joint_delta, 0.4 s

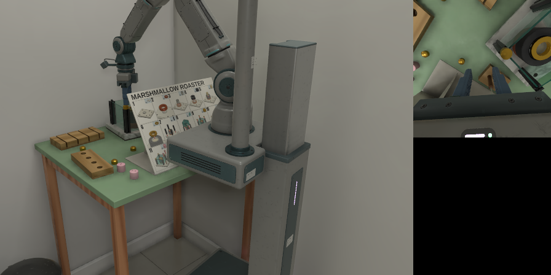R joints -19 28 -13 110 9 43 -34, 530 72 187, 0 0 -100, 58 -81 0, 37. Torso joints 593. Base. Camera -640 1029 617, 58 -73 -37, -78 -62 2

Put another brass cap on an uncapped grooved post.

R480513557614482371427500 B500500500
